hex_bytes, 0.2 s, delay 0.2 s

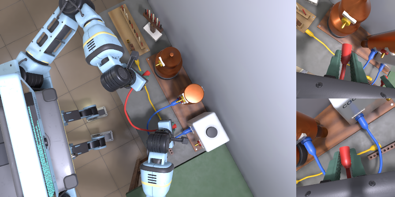R 108 1004 -70, 34 91 22, 15 18 -97, 20. L -20 885 147, 43 88 19, 73 -21 -65, 20. Camera 2004, 0 100 6, 100 0 0

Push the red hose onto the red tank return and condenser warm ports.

821A078C18188F06C2FF56E99DF9147F58B693CFFF
